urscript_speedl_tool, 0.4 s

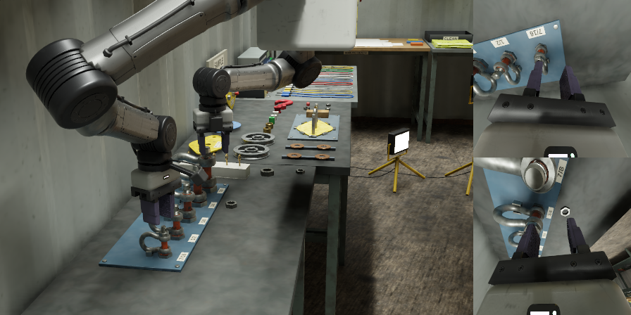R -68 447 1478, 0 100 0, 97 0 24, 49. L -170 481 1127, 0 100 0, -57 0 -82, 33. Base. Camera 597, -1 31 95, 100 2 0

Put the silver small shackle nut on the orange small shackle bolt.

speedl(in_tool([0.111, 0.275, 0.074, -0.01, -0.01, -1.91]), a=5) # right
rq_move(123) # right
speedl(in_tool([0.028, 0.082, -0.043, 0.00, 0.01, -2.06]), a=5) # left
rq_move(166) # left
set_base([0.000, 0.000, 0.000])
